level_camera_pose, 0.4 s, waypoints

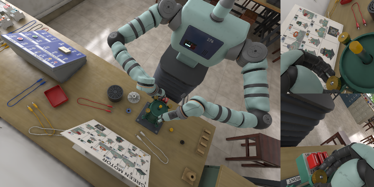R 197 685 322, 0 100 1, 100 0 4, 22, tips 13 22 104, 20 56 105, 5 56 105. L 230 686 192, 1 100 0, 95 -1 30, 22, tips 11 -22 104, 21 -56 105, 5 -56 105. Base. Camera 1659, 13 89 44, 99 -15 0
R549671331500600501600500504022t500500500i500500500m500500500 L558671298501600500595499530022t500500500i500500500m500500500 B500500500

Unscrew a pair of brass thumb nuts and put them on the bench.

R549671331500600501566501425024i500501500m500501500 L557671298500600500583500445023
